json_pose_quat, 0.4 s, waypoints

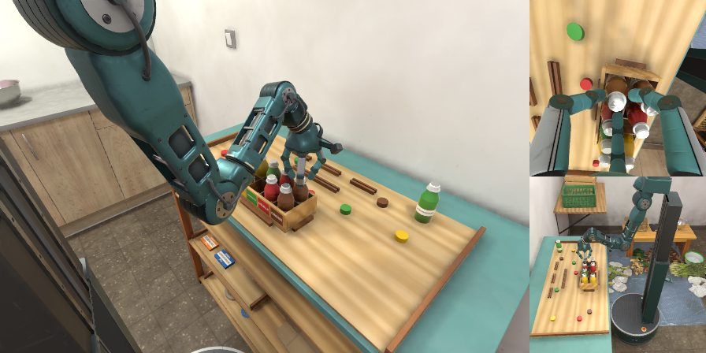R 457 110 138, -3 1 -100, -97 22 3, 39, tips 0 -29 152, 23 13 152, -24 14 152. Base. Camera 51 -372 577, 42 70 -57, 84 -54 -4
{"arm": {"position": [0.457, 0.110, 0.138], "rotation": [0.008, 0.623, -0.782, -0.010], "gripper": 0.039, "thumb": [0.000, -0.029, 0.152], "index": [0.023, 0.013, 0.152], "middle": [-0.024, 0.014, 0.152]}, "base": [0.000, 0.000, 0.000]}

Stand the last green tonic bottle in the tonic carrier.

{"arm": {"position": [0.458, 0.109, 0.140], "gripper": 0.038, "thumb": [0.000, -0.028, 0.152], "index": [0.024, 0.014, 0.152]}, "base": [0.000, 0.000, 0.001]}
